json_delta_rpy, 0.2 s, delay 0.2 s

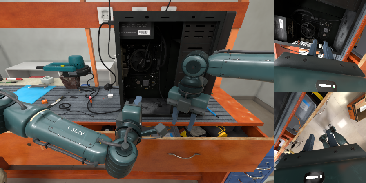R 455 -155 1055, 0 0 -100, -56 -83 0, 42. L 499 -5 1108, 98 -19 1, 1 0 -100, 22. Base. Head 0 29. Camera 121 -1 1361, 88 0 -48, 0 -100 0

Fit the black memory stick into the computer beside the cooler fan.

{"base": {"forward": 3.2, "left": 31.7, "turn_left": 0.4}}
